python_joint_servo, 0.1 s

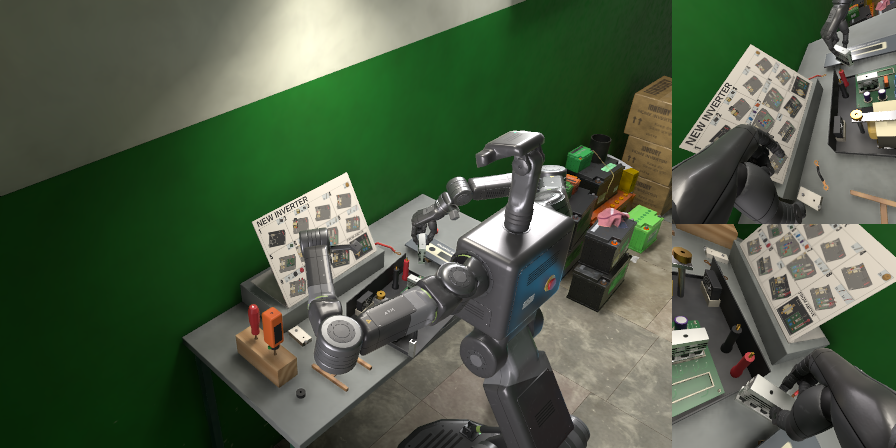R joints 60 62 -72 122 61 -54 22, 407 -180 124, 0 0 -100, 76 65 0, 8, tips 16 30 124, 16 61 125, 7 45 62, -10 43 56, -22 42 51. L joints 112 85 -101 122 103 -62 -10, 371 299 271, 0 0 -100, -70 71 0, 42, tips 15 -8 124, 14 -85 125, 7 -44 75, -10 -40 66, -21 -39 60. Torso joints 365. Base. Camera -608 1187 1375, 59 -56 -57, -69 -72 -1
right.servo_j([1.048, 1.090, -1.256, 2.137, 1.061, -0.951, 0.379])
right.gripper.move(0.008)
right.move_thumb(0.016, 0.030, 0.124)
right.move_index(0.016, 0.061, 0.125)
right.move_middle(0.007, 0.045, 0.062)
right.move_ring(-0.010, 0.043, 0.056)
right.move_little(-0.022, 0.042, 0.051)
left.servo_j([1.958, 1.484, -1.763, 2.124, 1.803, -1.074, -0.168])
left.gripper.move(0.042)
left.move_thumb(0.015, -0.008, 0.124)
left.move_index(0.014, -0.085, 0.125)
left.move_middle(0.007, -0.044, 0.075)
left.move_ring(-0.010, -0.040, 0.066)
left.move_little(-0.021, -0.039, 0.060)
torso.move(0.365)
base.move(0.000, 0.000, 0.000)

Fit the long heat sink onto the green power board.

right.servo_j([1.058, 1.096, -1.267, 2.152, 1.174, -0.924, 0.193])
right.gripper.move(0.000)
right.move_thumb(0.019, 0.058, 0.114)
right.move_index(0.020, 0.034, 0.113)
right.move_little(-0.021, 0.042, 0.051)
left.move_thumb(0.015, -0.007, 0.124)
left.move_little(-0.021, -0.039, 0.059)
